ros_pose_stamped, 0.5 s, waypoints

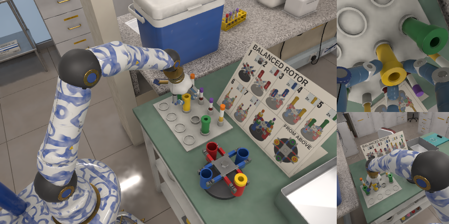R 616 -64 972, 32 -3 -95, 94 -11 32, 35, tips 0 -25 147, 22 13 147, -22 13 147. Camera 8 -484 1741, 50 43 -76, 59 -81 -7
pose: {position: {x: 0.6164, y: -0.0644, z: 0.9721}, orientation: {x: 0.737, y: 0.656, z: 0.109, w: 0.121}}
gripper: {position: 0.0349}
thumb: {thumb_x: 0.0000, thumb_y: -0.0254, thumb_z: 0.1469}
index: {index_x: 0.0219, index_y: 0.0130, index_z: 0.1475}
middle: {middle_x: -0.0220, middle_y: 0.0128, middle_z: 0.1470}

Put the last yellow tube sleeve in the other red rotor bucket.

pose: {position: {x: 0.6163, y: -0.0648, z: 0.9840}, orientation: {x: 0.737, y: 0.656, z: 0.109, w: 0.121}}
gripper: {position: 0.0175}
thumb: {thumb_x: 0.0000, thumb_y: -0.0162, thumb_z: 0.1437}
index: {index_x: 0.0115, index_y: 0.0064, index_z: 0.1429}
middle: {middle_x: -0.0135, middle_y: 0.0082, middle_z: 0.1432}
